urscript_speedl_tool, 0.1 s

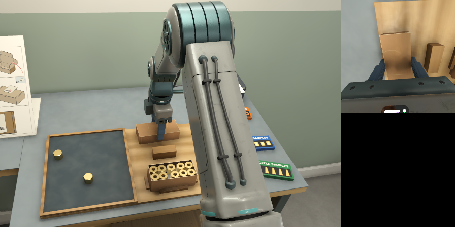R 17 669 707, -1 100 0, 28 0 -96, 58. Base. Camera 1509, 6 65 76, 100 -9 0

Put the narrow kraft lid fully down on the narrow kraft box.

speedl(in_tool([-0.004, 0.072, -0.093, 0.00, 0.00, 0.04]), a=5)
rq_move(129)
set_base([0.000, 0.000, 0.00])
